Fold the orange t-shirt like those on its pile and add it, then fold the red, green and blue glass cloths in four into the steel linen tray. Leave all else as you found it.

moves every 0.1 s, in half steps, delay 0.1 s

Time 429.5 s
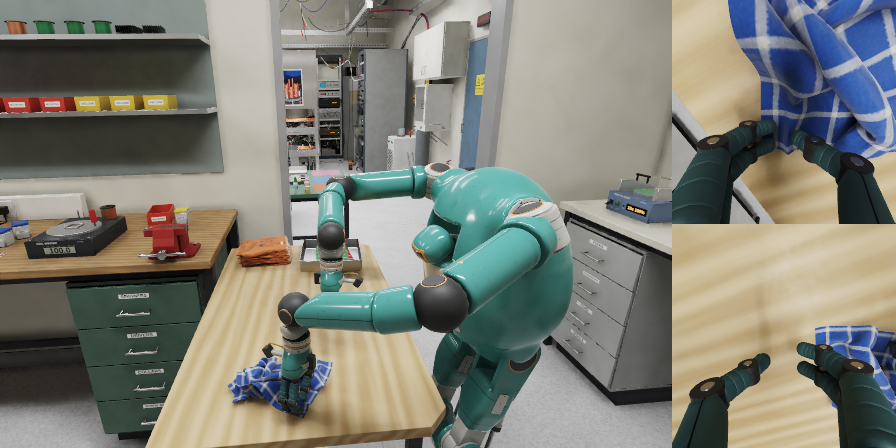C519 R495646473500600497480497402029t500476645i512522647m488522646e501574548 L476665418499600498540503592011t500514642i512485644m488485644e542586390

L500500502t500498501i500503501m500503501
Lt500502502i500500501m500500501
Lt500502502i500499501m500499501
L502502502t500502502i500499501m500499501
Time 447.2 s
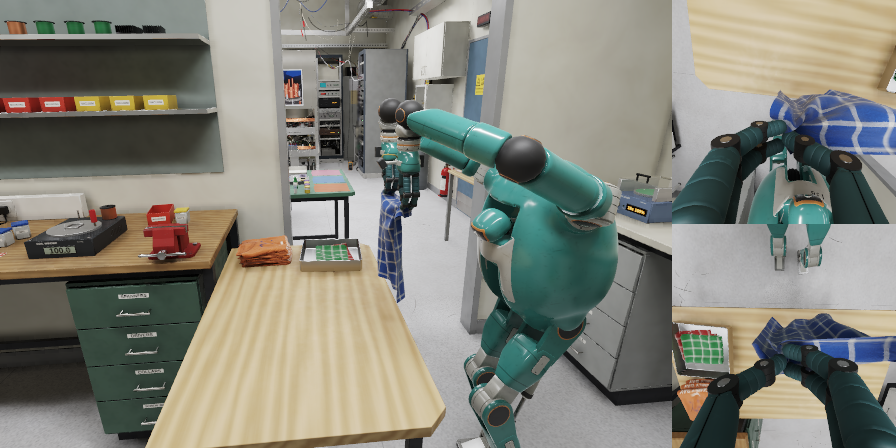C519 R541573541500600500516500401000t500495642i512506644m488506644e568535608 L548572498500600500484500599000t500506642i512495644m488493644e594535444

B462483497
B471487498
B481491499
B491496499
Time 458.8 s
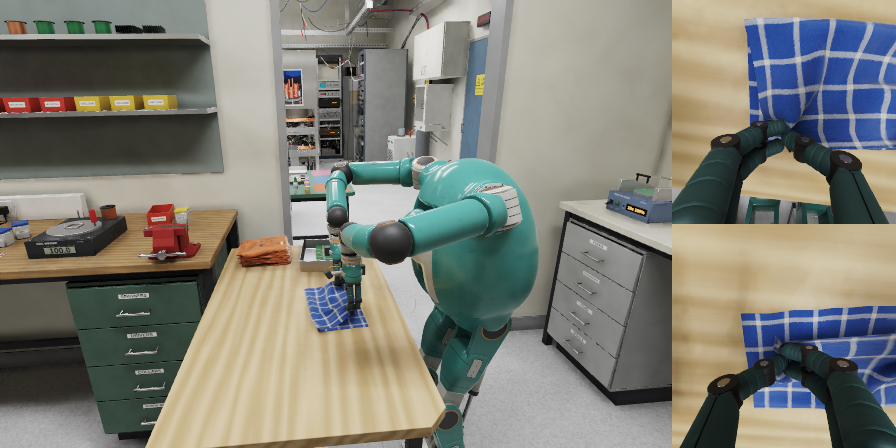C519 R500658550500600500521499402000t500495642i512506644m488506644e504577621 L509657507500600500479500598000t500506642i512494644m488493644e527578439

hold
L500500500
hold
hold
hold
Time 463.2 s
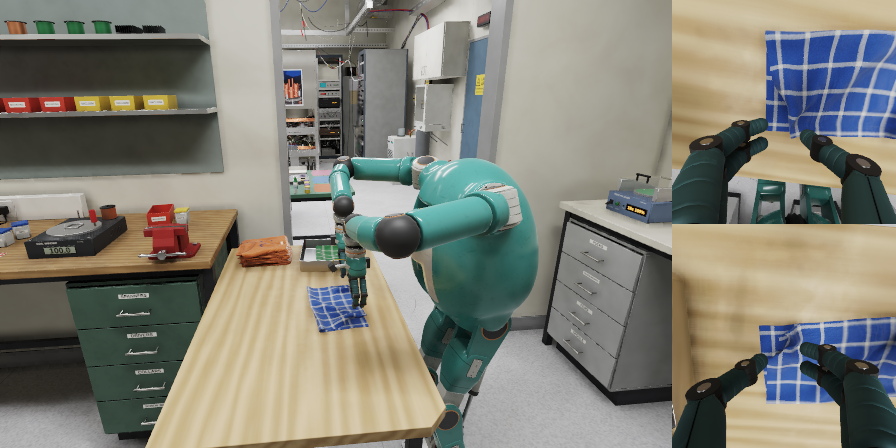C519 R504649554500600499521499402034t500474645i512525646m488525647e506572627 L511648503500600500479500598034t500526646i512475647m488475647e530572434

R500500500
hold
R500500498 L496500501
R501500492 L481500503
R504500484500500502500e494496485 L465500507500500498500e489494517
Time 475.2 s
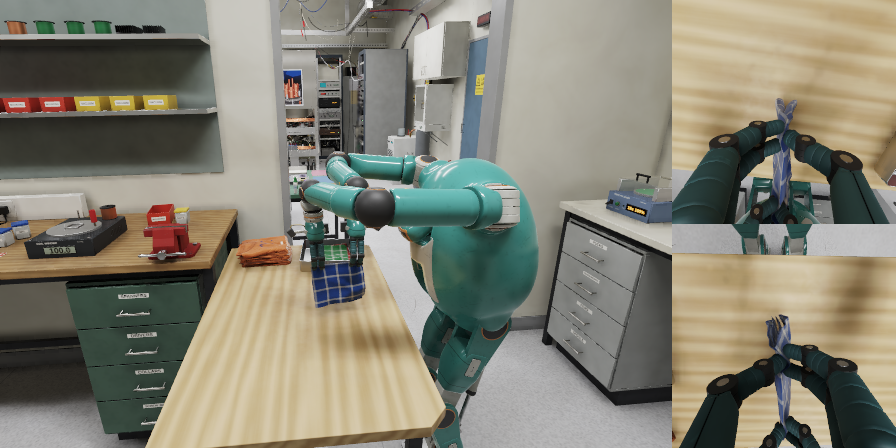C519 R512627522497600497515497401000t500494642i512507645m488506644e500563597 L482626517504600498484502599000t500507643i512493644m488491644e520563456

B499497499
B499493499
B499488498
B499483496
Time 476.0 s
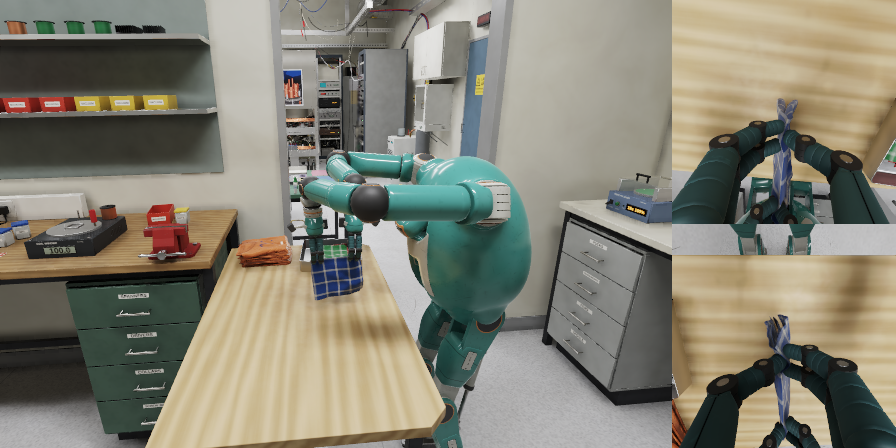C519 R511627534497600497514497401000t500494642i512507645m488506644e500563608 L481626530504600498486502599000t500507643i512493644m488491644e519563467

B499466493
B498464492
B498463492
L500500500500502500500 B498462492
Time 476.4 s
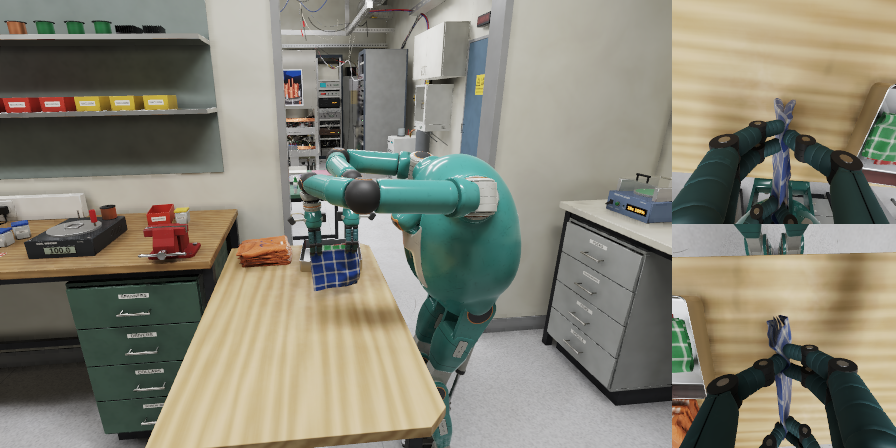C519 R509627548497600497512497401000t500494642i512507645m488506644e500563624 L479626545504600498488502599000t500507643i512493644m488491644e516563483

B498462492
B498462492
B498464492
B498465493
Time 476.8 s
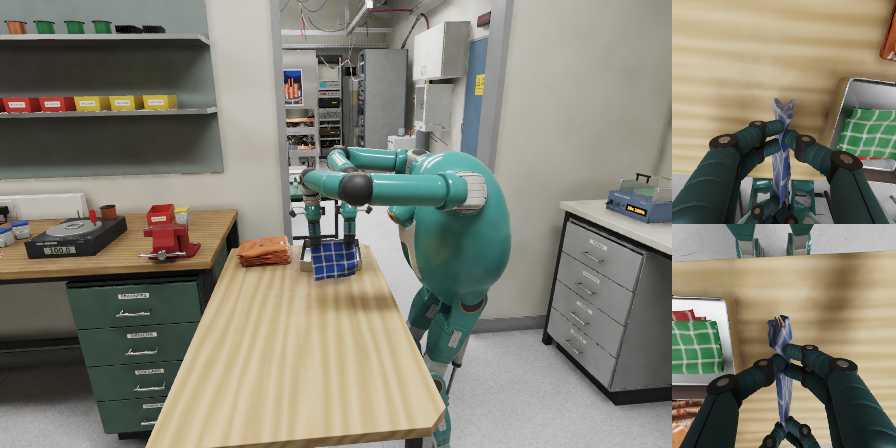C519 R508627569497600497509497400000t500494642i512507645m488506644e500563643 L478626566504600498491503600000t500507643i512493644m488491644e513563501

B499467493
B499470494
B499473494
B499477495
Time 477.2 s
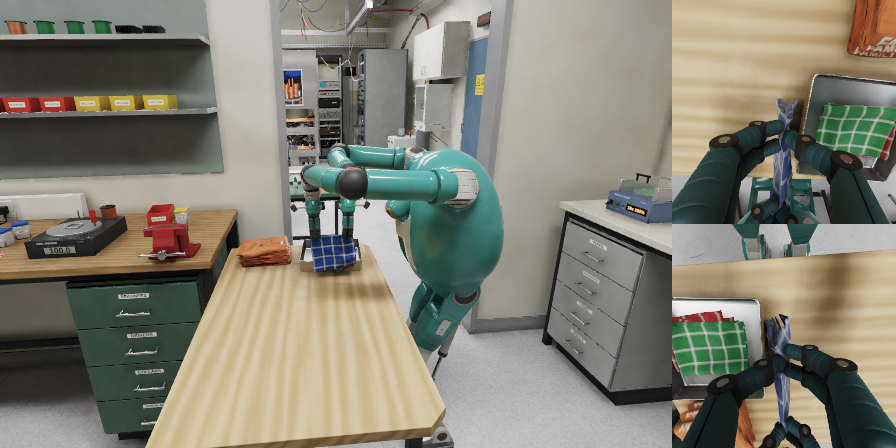C519 R507627583497600497507497400000t500494642i512507645m488506644e501563659 L477626581504600498493503600000t500507643i512493644m488491644e511563517

B499482496
B499486497
B499490498
B500494499
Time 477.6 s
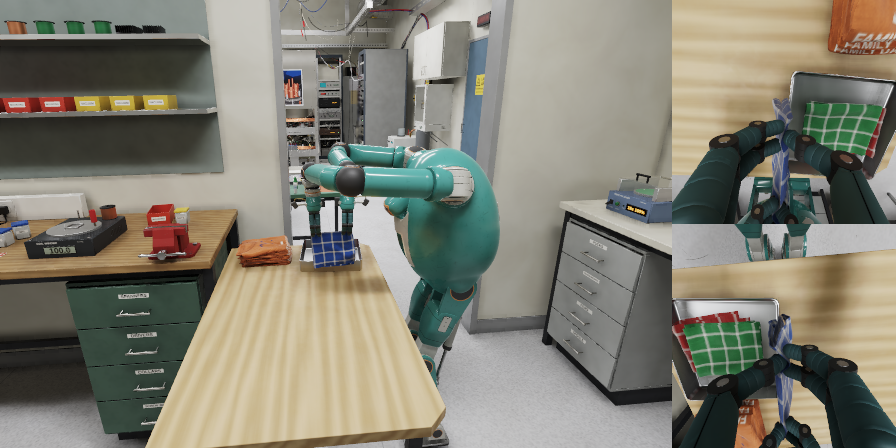C519 R507627593497600497506497400000t500494642i512507645m488506644e502563668 L477626591504600498494503600000t500507643i512493644m488491644e509563526

hold
hold
hold
hold
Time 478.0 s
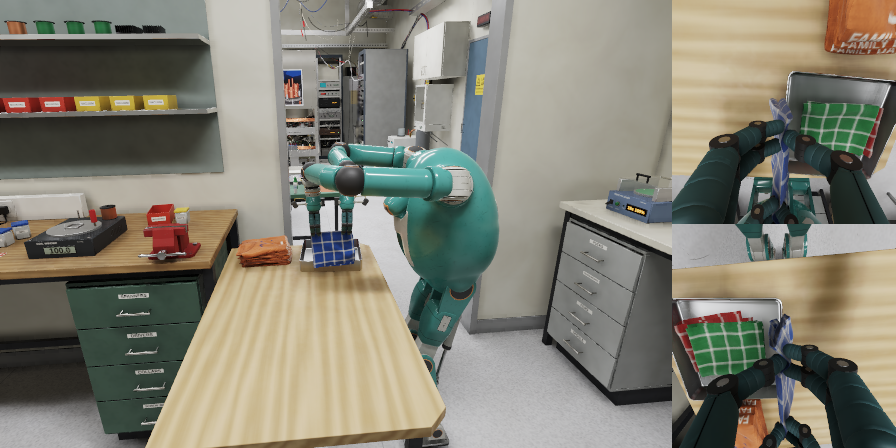C519 R507627594497600497506497400000t500494642i512507645m488506644e502563670 L477626592504600498495502600000t500507643i512493644m488491644e509563528

hold
R500500500
R500500500 L500500500
hold
hold
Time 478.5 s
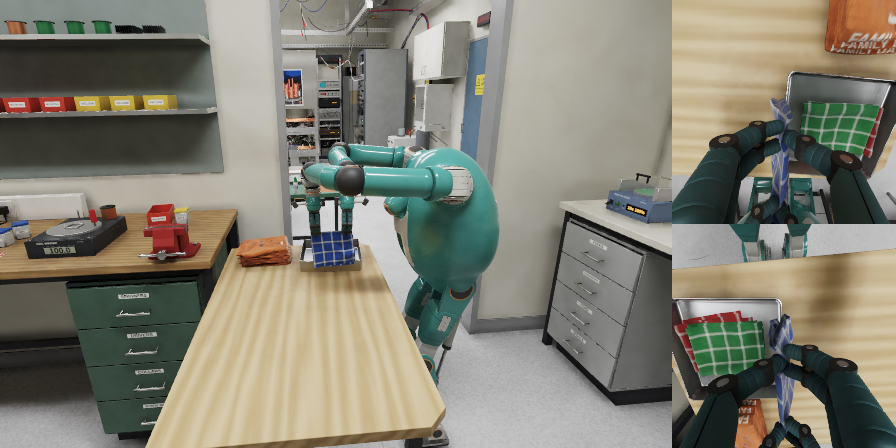C519 R507627594497600497506497400000t500494642i512507645m488506644e502563670 L477626592504600498495502600000t500507643i512493644m488491644e509563528

hold
R499504510 L499504510
R499508520502500500500 L499506522502500500500
R501510526504500500500 L498508528
R501508526 L499510526502498500500
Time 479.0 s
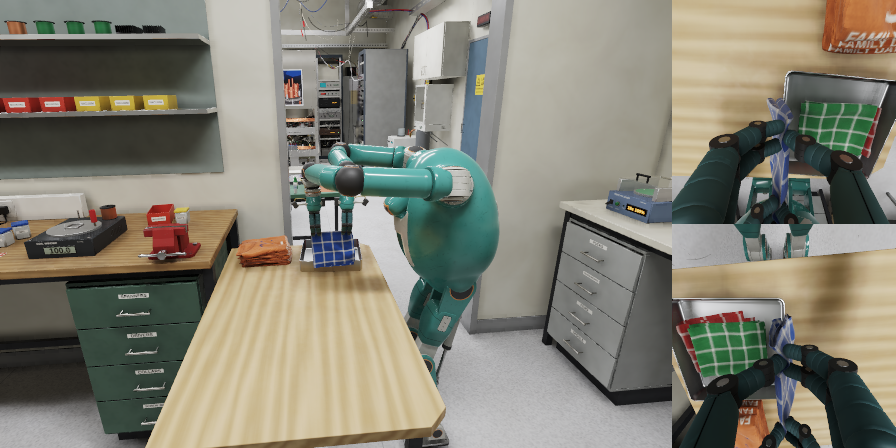C519 R507628596497600497506498400000t500494642i512507645m488506644e502563672 L477627594504600498495502600000t500507643i512493644m488491644e509563530

R501510526502500500500 L499510526502498500500
R501512526502500500500 L499512526
R499514526 L498512528502500500500
R498514528 L498514528
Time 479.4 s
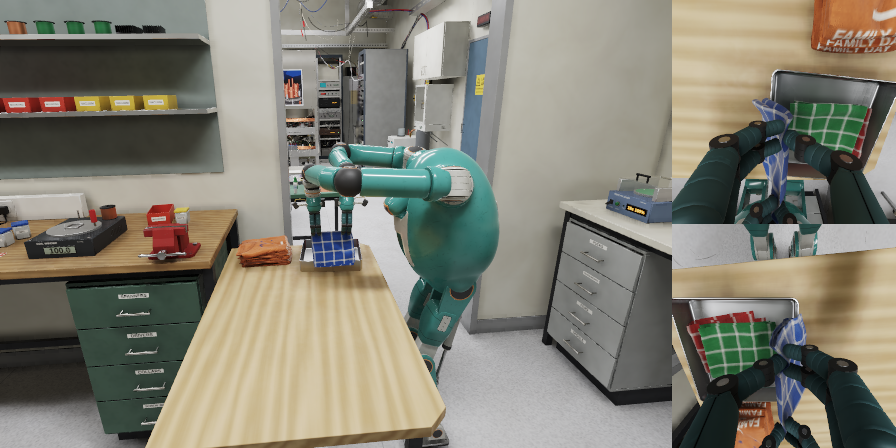C519 R507629601497600499506499400000t500494642i512507645m488506644e503564676 L477628599504600499493501600000t500507643i512493644m488491644e508565534

R498514528 L498516528
R500516528 L500518528
R500516528 L500516528
R498516528 L499516526
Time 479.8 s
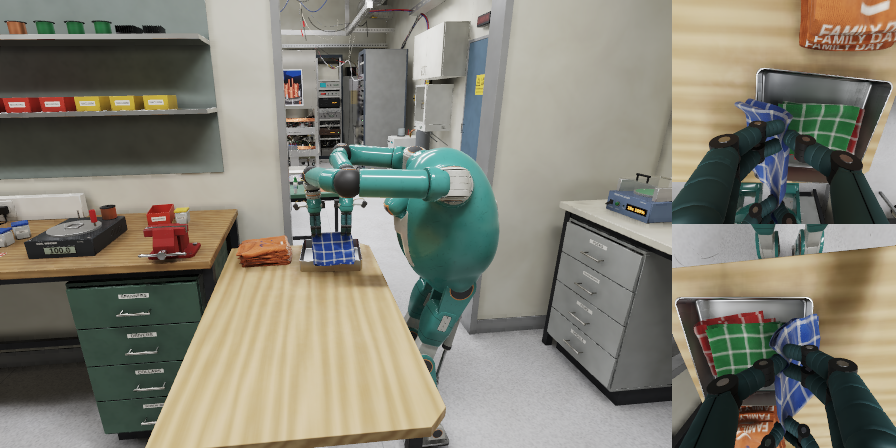C519 R506633608497600499506500400000t500494642i512507645m488506644e504566682 L476632606504600500494500600000t500507643i512493644m488491644e508567540

R498516528502500500500 L499516526
R500516528 L500516528502500500500
R501516526 L500516528
R499516526502500500500 L500516528502500500500
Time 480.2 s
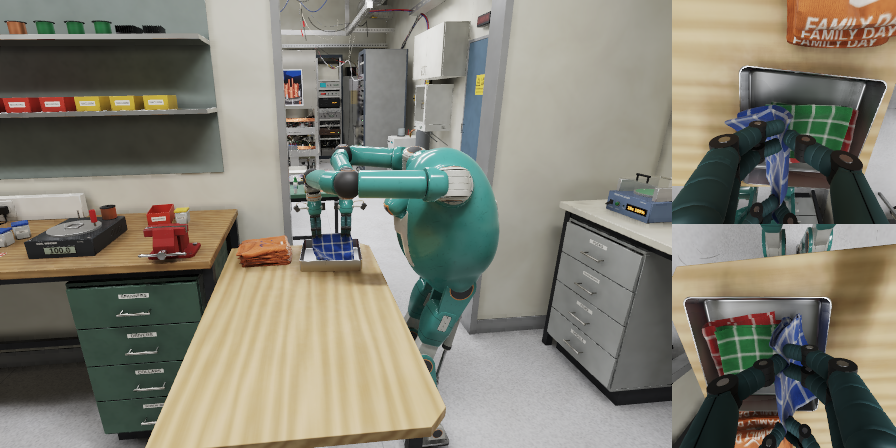C519 R506636614497600500506500400000t500494642i512507645m488506644e506567688 L476636612504600500493500600000t500507643i512493644m488491644e508570546

R498516528 L498516528502500500500
R498516528 L498516528
R498516528502500500500 L501516526502500500500
R501516526 L501514526
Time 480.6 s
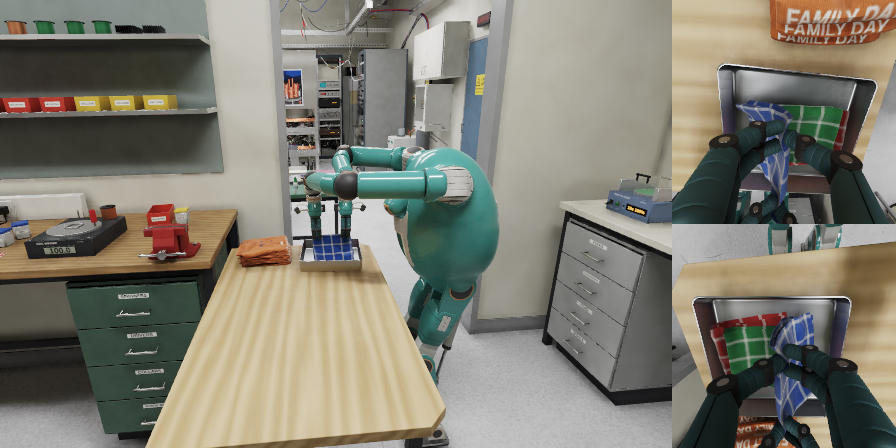C519 R506639619497600501506501400000t500494642i512507645m488506644e508569693 L476639617504600502493499600000t500507643i512493644m488491644e508572552

R501514524502500500500 L501514526502500502500
R499514524 L499514526504500502500
R499516524504500500500 L499516524
R501516524e507498512 L499516522502500500500
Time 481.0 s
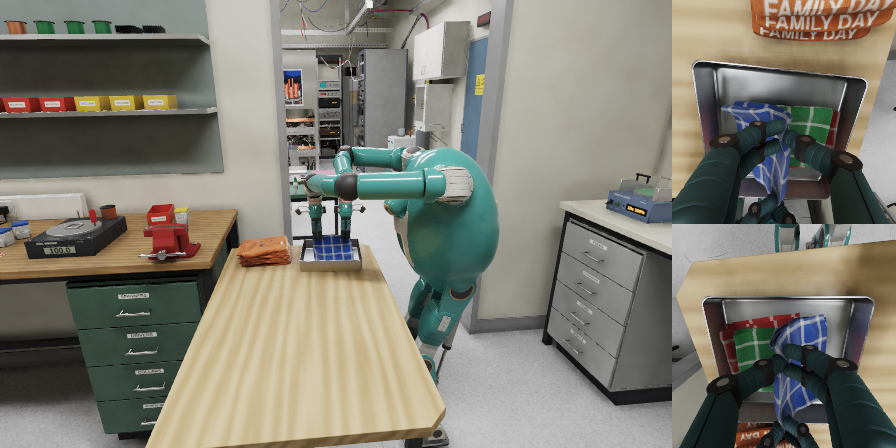C519 R506643625497600502506503400000t500494642i512507645m488506644e510570697 L476642623503600503493497600000t500507643i512493644m488491644e509574557

R501514522 L501516520502500500500
R499514520502500502500 L501514520
R499516518 L501516518502500500500
R499516518502502500500 L499516518
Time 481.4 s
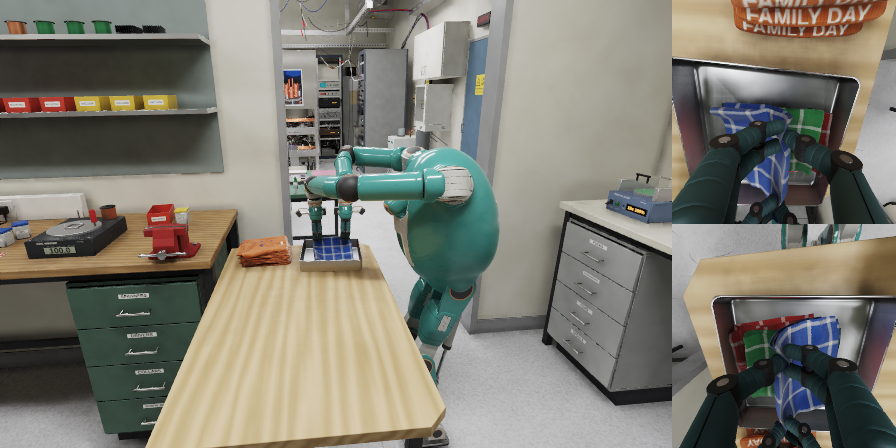C519 R506647630496600504506505400000t500494642i512507645m488506644e511570700 L476645628503600505493495600000t500507643i512493644m488491644e510577561

R499516516 L499516516502500500500
R499516516502500500500 L499516516
R499516514 L499516514502500500500
R499514512502500500500 L499514512
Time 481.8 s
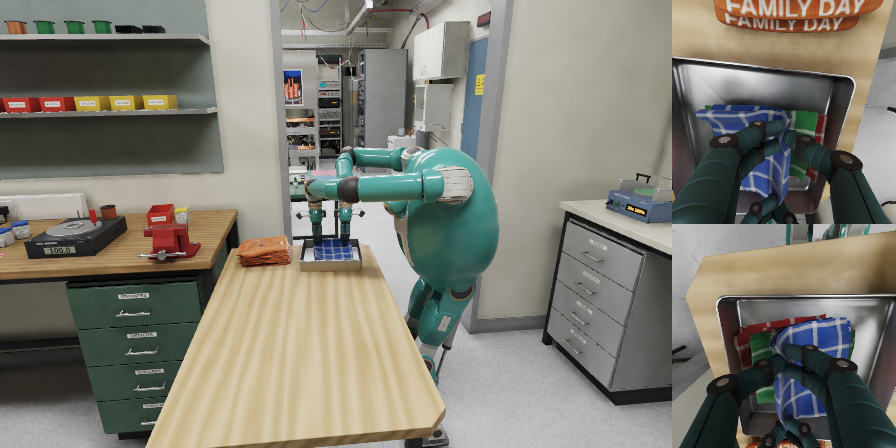C519 R506650633496600506506506400000t500494642i512507645m488506644e513572702 L476649632503600506493494600000t500507643i512493644m488491644e511579565

R500508508 L500508508502500500500
hold
L500500500
hold
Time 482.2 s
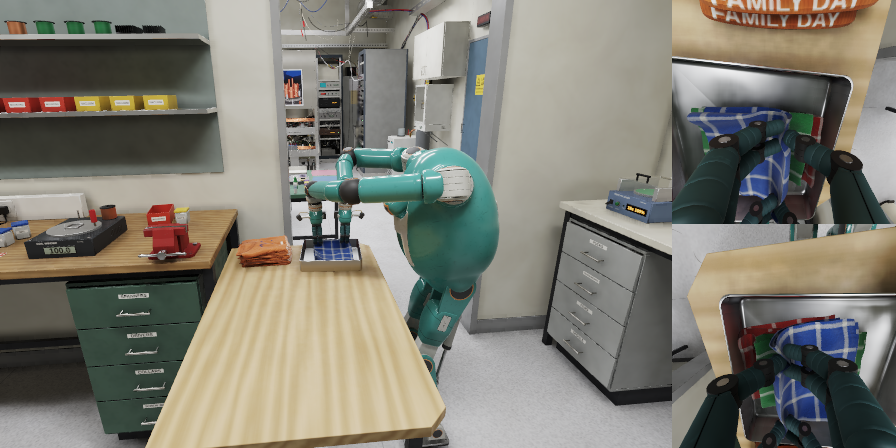C519 R505652635496600507506507400000t500494642i512507645m488506644e513573703 L476651633503600507493493600000t500507643i512493644m488491644e512580567

hold
hold
R500500498
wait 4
Rt500518490i500484493m500486494 Lt500480489i500516493m500516493
Rt500513493i500488495m500490496 Lt500484491i500513494m500513494
R500500502t500511495i500490496m500492497 L500500502t500486493i500511496m500511496
Rt500503498i500497498m500499499 Lt500494498i500503499m500505499
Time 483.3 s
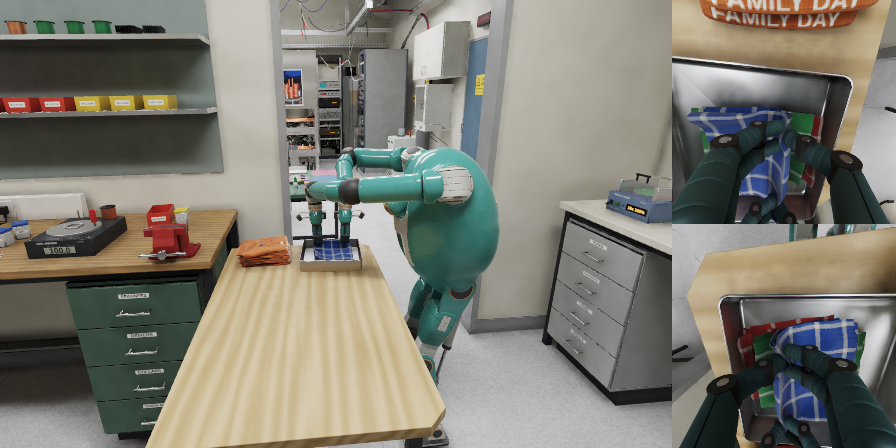C519 R506652635496600507506507400000t500494643i512507645m488506644e513573703 L476651633503600507493493600000t500508643i512493644m488491645e512580567

Rt500495502i500504501m500505502 L500500502t500504501i500496501m500498501
Rt500493503i500506502m500507502 Lt500506502i500494502m500495502
Rt500492503i500506502m500507502 Lt500507503i500494502
Rt500496501i500503501m500503501 Lt500504502i500496501
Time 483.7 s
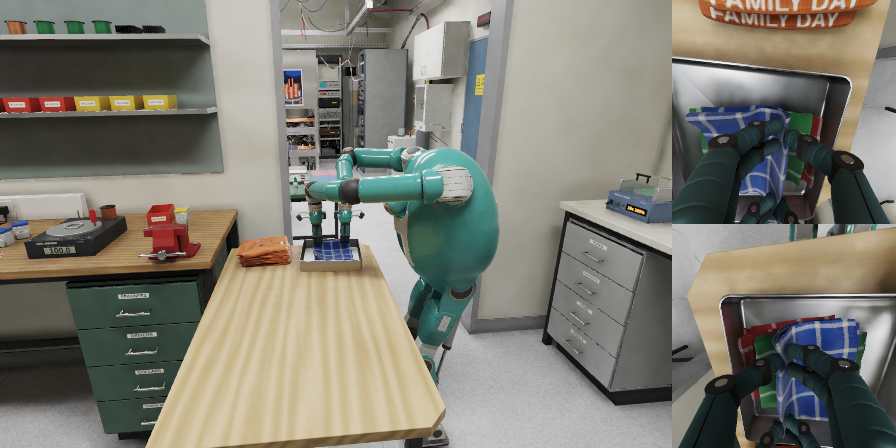C519 R506652635496600506506507400000t500491644i512509645m488508645e513573703 L476651634503600507493493600001t500510644i512491645m488491645e512580567

Rt500496500i500504500m500504500 Lt500504500i500496500m500496500
Rm500503500 Lm500497500
R500500502
Lt500501500
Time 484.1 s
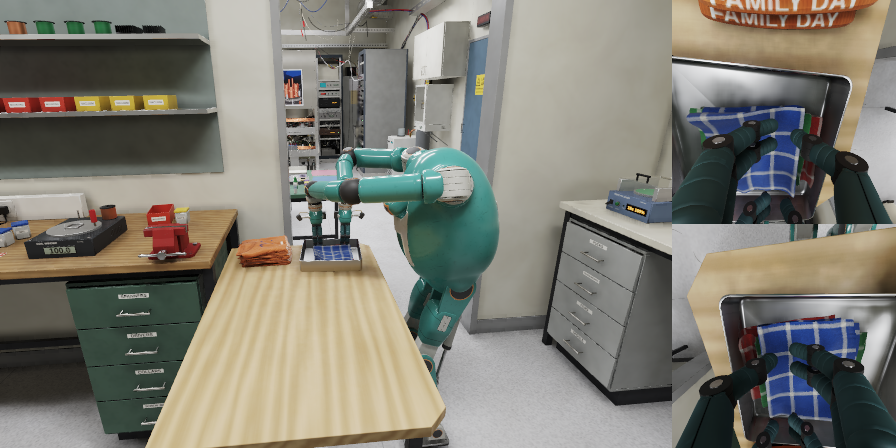C519 R506652635496600507506507400014t500484645i512515647m488515646e513573703 L476651634503600507493493600014t500516645i512485646m488485647e512580567

Rt500497500i500503500m500503500 L500500502t500503500i500497500m500497500
hold
hold
hold
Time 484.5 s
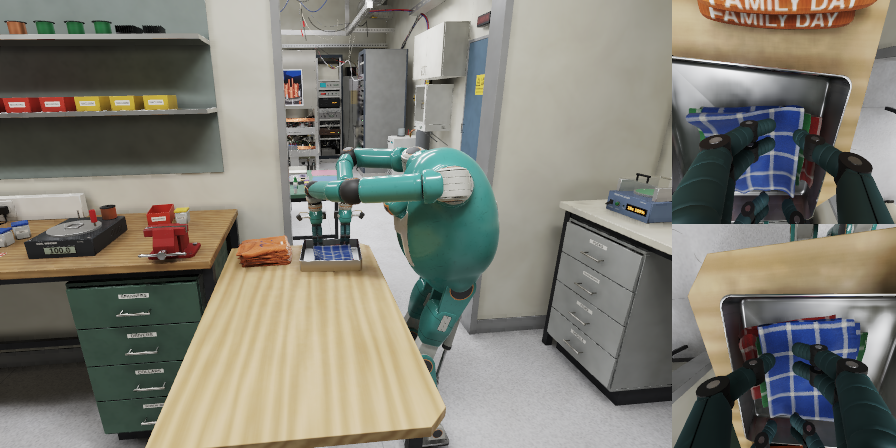C519 R506652636496600506506507400019t500481645i512517647m488517647e513573703 L476651634503600507493493600019t500519645i512483646m488482647e512581568

R502500500t500497500i500503500m500503500 Lt500503500i500497500m500497500
R502500502 L498500502
Lt500502500
hold
hold
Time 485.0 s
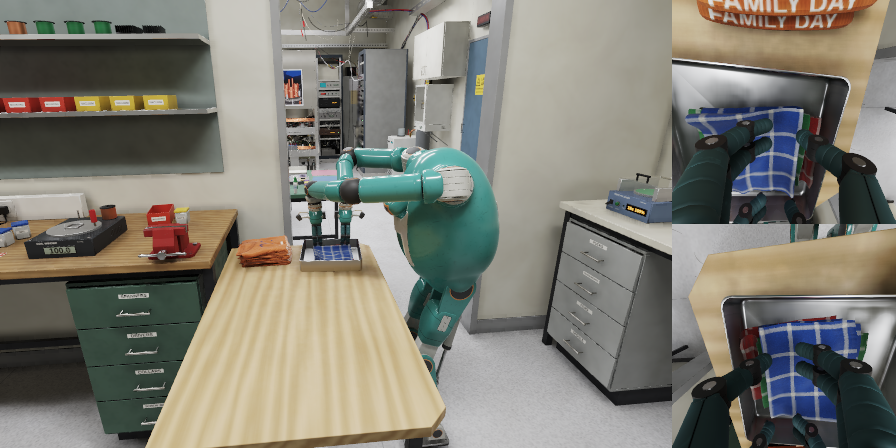C519 R506652636496600507506507400025t500478645i512520647m488520647e513573704 L475651634503600507493493600025t500522645i512480646m488480647e513581568

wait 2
R500488500i500501500m500501500 L500486500i500499500m500499500
R500474500t500499500i500502500m500502500 L500474498t500501500
R500466498 L500466498i500499500m500499500
R502466498t500498500i500502500m500502500 L498466498t500502500i500498500m500498500
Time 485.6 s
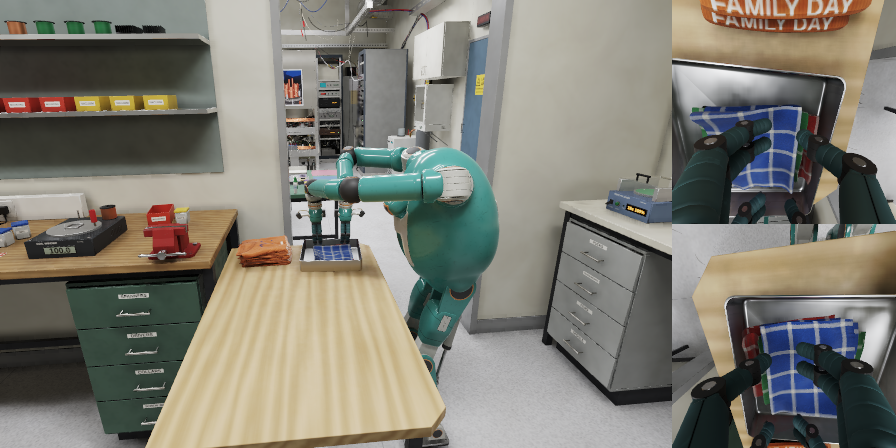C519 R506649636496600506506507400027t500478645i512521647m488521647e514571704 L475648634503600507493493600027t500522645i512479647m488478647e512579567

R504464498 L496464498
R504464498t500496500i500503500m500503500 L496464498t500504500i500496500m500497500
R502462494t500497500 L498462494t500503500i500497500
R504460492498500500500t500496500i500504500m500504500 L497462490498500500500t500504500i500496500m500496500
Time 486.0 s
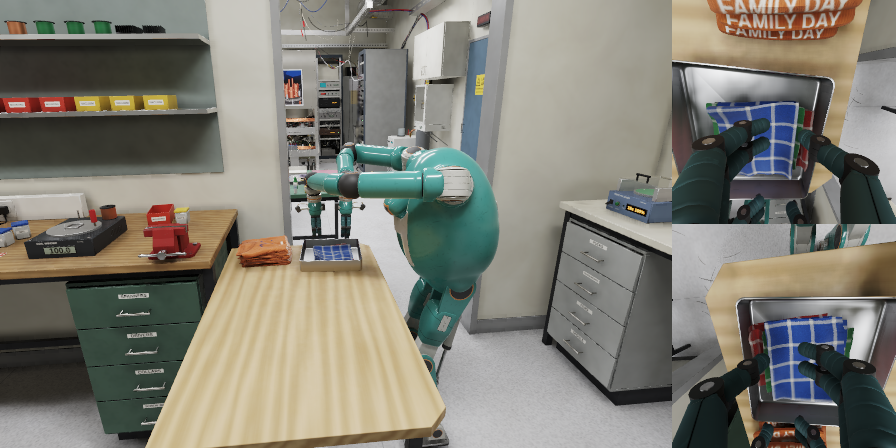C519 R506642635496600506506507400031t500475646i512524647m488524647e514567704 L475641634503600507493493600031t500525645i512476647m488476647e511575566

R505460486t500497500 L495460486t500503500i500497500m500496500
R507460484498500500500t500497500i500504500m500504500 L495460484498500500500t500504500i500496500m500496500
R507458478t500496500i500504500m500504500 L493458480496500500500t500504500i500496500m500496500
R509456476498500500500m500504500e495470484 L491456475i500496500m500496500
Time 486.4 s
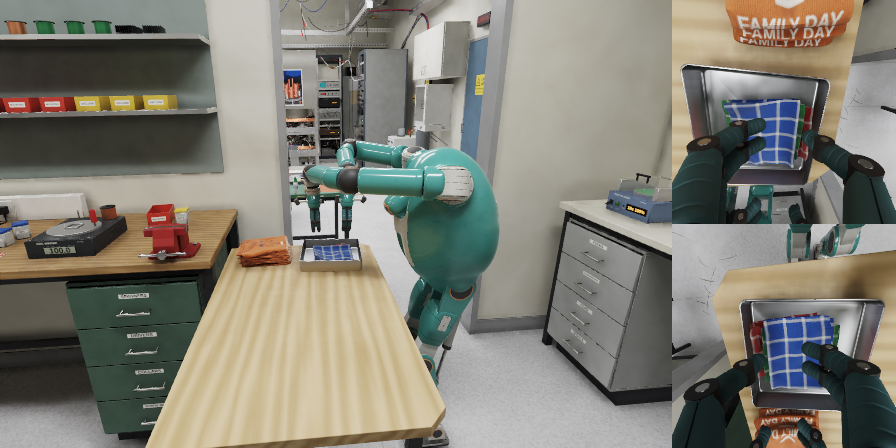C519 R507633633496600505506505400040t500471646i512528647m488528647e514562703 L474632631503600506493494600040t500529645i512472647m488472647e510570564

R510454473t500496500i500504500m500504500 L492456471t500504500i500496500m500496500
R510458473496500498500 L492456471498500500500
R507474482498500498500 L495472482t500502500
hold
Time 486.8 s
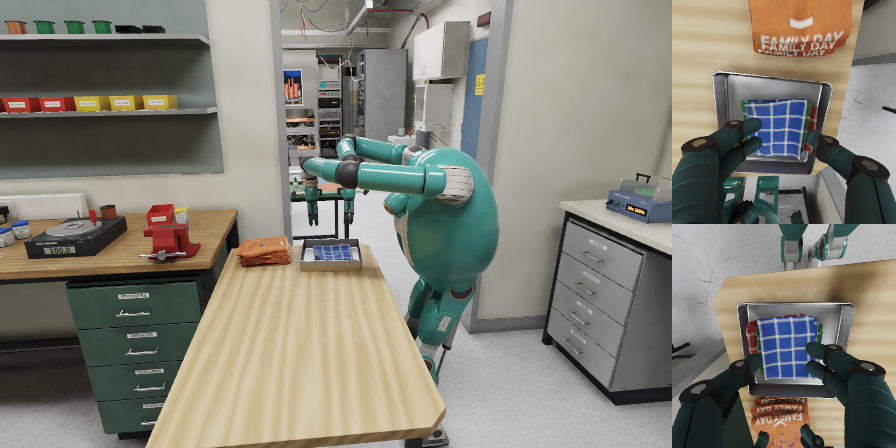C519 R509624627496600503506504400048t500467646i512532647m488532647e513557699 L472623625503600504493496600049t500534645i512468647m488468647e510564560

hold
hold
R498498502t500497500i500503500m500503500 L503498490t500503500i500497500m500497500
R498494502t500496500i500504500m500504500 L505496480t500504500i500496500m500496500
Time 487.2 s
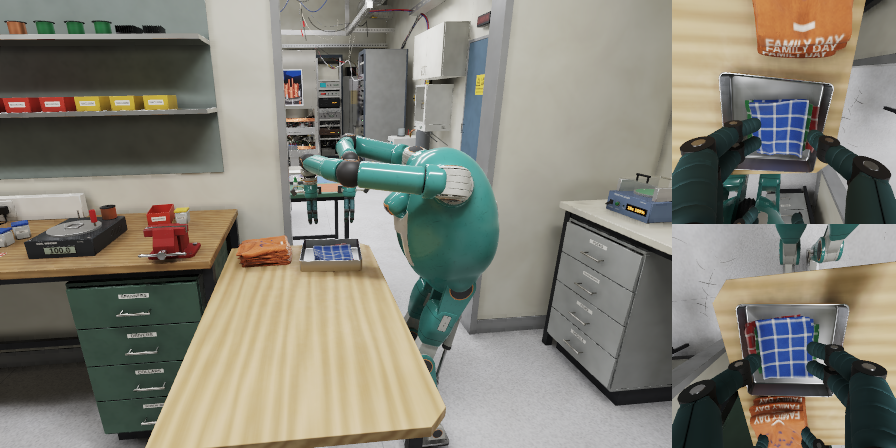C519 R510622627496600503506504400049t500466646i512533647m488533647e512556699 L472621625503600504493496600050t500534645i512467647m488467647e510563559

R496492504t500495500i500505500m500505500 L508494472t500504500i500495500m500495500
R496490504 L512492471t500503500
R498490506498500500500t500496500i500504500m500504500 L512490467498500500500t500504500i500496500m500496500
R498488506t500496500i500504500m500504500 L512490463t500504500i500496500m500496500
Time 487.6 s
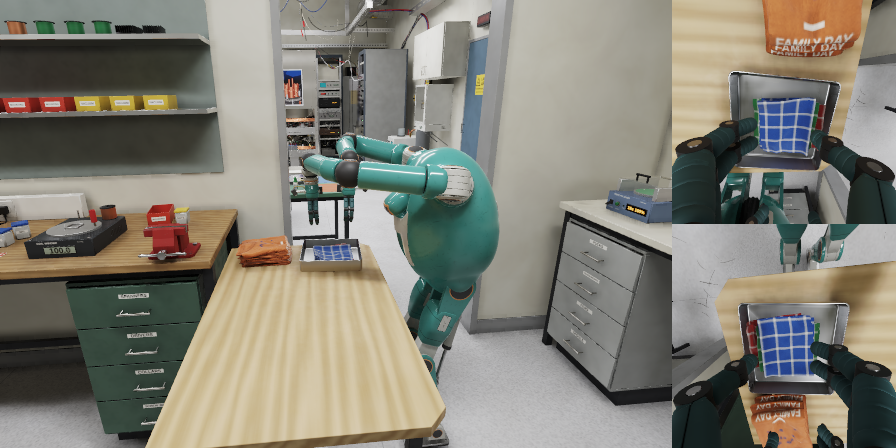C519 R509621627496600503506504400059t500462646i512537647m488537647e513555700 L474620619503600504493496600058t500538645i512463647m488463647e509562553

R498488506t500495500i500505500m500505500 L514490459t500505500i500495500m500495500
R496486506500500498500 L515490455
R494486508t500495500i500505500m500505500 L515488453500502500500t500505500i500495500m500495500
R494484508 L517486451
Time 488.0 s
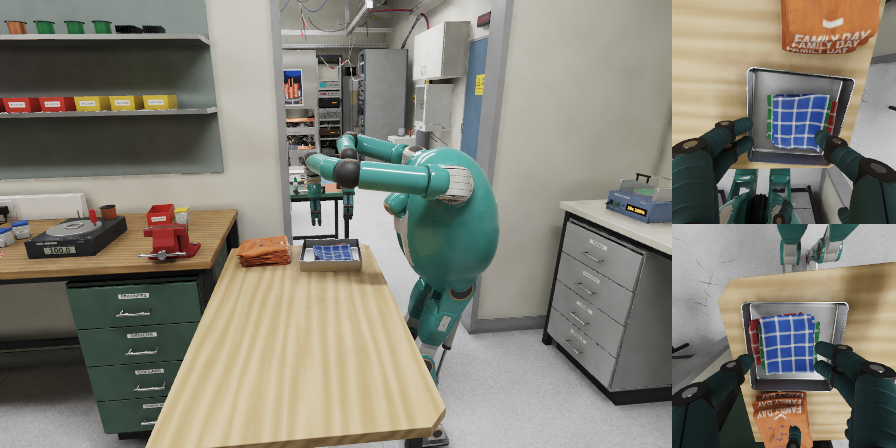C519 R508618629497600502506503400068t500457646i512542647m488542647e514554702 L477618611503600503493497600068t500543645i512458647m488458647e508561543

R496484508t500495500i500505500m500505500 L517486449498500502500t500505500i500495500m500495500
R496484508498500500500i500504500m500504500 L517486447
R495484510t500495500i500505500m500505500 L517486447t500505500i500495500m500495500
R495482510 L519486447
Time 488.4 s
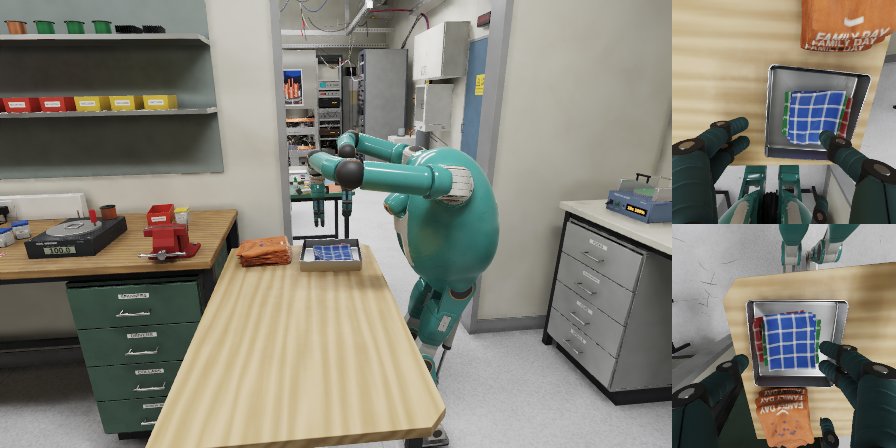C519 R507615630497600502506502400078t500452646i512547647m488547647e516553704 L481615600501600502494498600078t500548645i512453647m488453647e509558531

R496482508500500498500t500495500i500505500m500505500 L519486445t500505500i500495500m500495500
R496484508t500497500 L517486445498500500500t500503500i500497500
R496484508t500496500i500505500m500505500 L517486445t500505500i500495500m500495500
R493482510i500503500m500503500 L519486445t500503500i500497500
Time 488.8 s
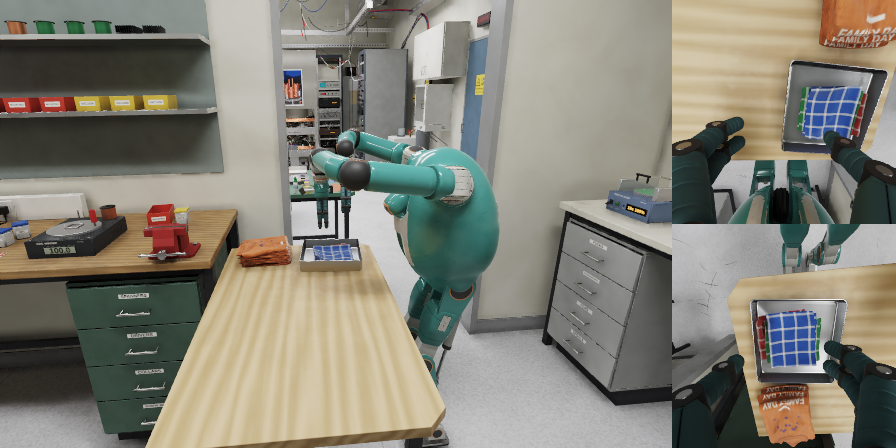C519 R506611632498600501506502400088t500447646i512552647m488552647e518551705 L485612588501600502494498600088t500553645i512448647m488448647e512556519

R493482510498500500500t500495500i500505500m500505500 L519486447t500505500i500495500m500495500
R496484508t500497500i500503500m500503500 L517486447498502500500t500503500i500497500m500497499
R496486508t500495500i500505500m500505500 L517486449t500505500i500495500m500495499
R496486508500500498500 L517488451t500503500m500497500
